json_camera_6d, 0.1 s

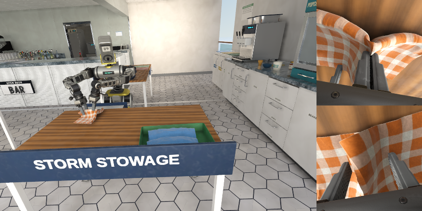R -604 53 1385, 22 91 36, 2 -38 93, 60. L -522 28 1354, -24 90 37, -4 38 -93, 2. Base. Camera 1377, -6 -93 -38
{"right": {"position": [-0.604, 0.053, 1.385], "rotation": [-0.976, 0.191, 0.104, 0.024, -0.379, 0.925], "gripper": 0.060}, "left": {"position": [-0.522, 0.028, 1.354], "rotation": [0.970, 0.237, 0.056, -0.038, 0.375, -0.926], "gripper": 0.002}, "base": [0.000, 0.000, 0.000]}

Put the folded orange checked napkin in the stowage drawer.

{"right": {"position": [-0.602, 0.054, 1.385], "rotation": [-0.976, 0.189, 0.108, 0.029, -0.379, 0.925], "gripper": 0.060}, "left": {"position": [-0.522, 0.028, 1.354], "rotation": [0.970, 0.237, 0.056, -0.038, 0.375, -0.926], "gripper": 0.000}, "base": [0.000, 0.000, 0.000]}
